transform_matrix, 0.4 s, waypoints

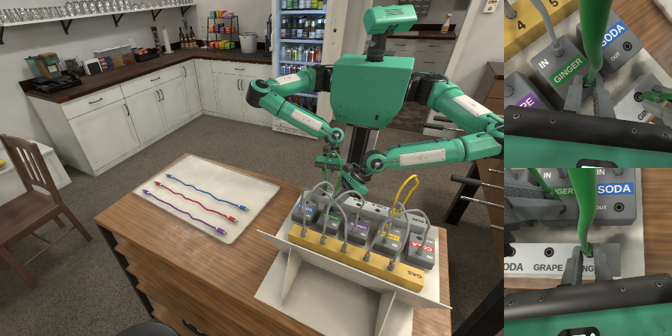R 557 -38 91, 61 9 -79, 15 -99 1, 16. L 635 22 91, 40 -46 -79, -77 -64 -1, 16. Base. Camera 1407 130 775, -70 -43 -57, -49 87 -5
right matrix: 0.777 0.153 0.610 0.557 0.126 -0.988 0.087 -0.038 0.616 0.009 -0.787 0.091; gripper: 0.016
left matrix: 0.499 -0.769 0.398 0.635 -0.613 -0.639 -0.465 0.022 0.612 -0.012 -0.791 0.091; gripper: 0.016
base: 0.000 0.000 0.000

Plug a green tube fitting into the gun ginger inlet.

right matrix: 0.785 0.153 0.600 0.556 0.124 -0.988 0.089 -0.038 0.606 0.004 -0.795 0.070; gripper: 0.000
left matrix: 0.505 -0.770 0.390 0.635 -0.623 -0.638 -0.453 0.023 0.598 -0.014 -0.801 0.071; gripper: 0.000
